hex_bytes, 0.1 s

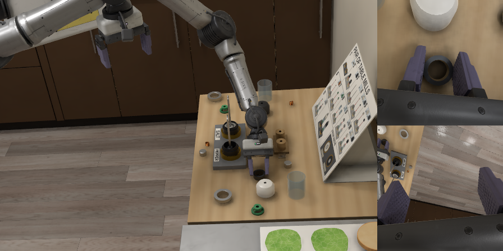R -222 664 1273, 0 100 0, -89 0 -45, 94. L 87 1260 1518, -5 71 -70, -100 0 7, 38. Base. Camera 2127, -6 57 82, 99 11 0

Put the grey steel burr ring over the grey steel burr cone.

80080080080080080000087E80378183C8007C4B32800800800
